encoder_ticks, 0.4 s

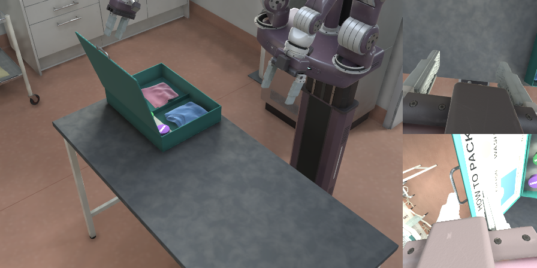R joints 33 38 14 65 27 39 39, 599 -463 451, 53 0 -85, -85 0 -53, 39. L joints 0 -4 17 120 3 25 -5, 425 182 472, 38 -2 -93, -5 -100 0, 92. Torso joints 930. Base. Camera 1330 913 1317, -48 -58 -66, -77 64 0
2425,2476,2207,2783,2359,2496,2496,39,2045,1999,2243,3415,2077,2328,1996,92,930,0,0,2048

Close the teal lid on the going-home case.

2392,2568,2161,2686,2323,2523,2572,39,2046,1997,2243,3417,2077,2328,1995,92,930,0,0,2048
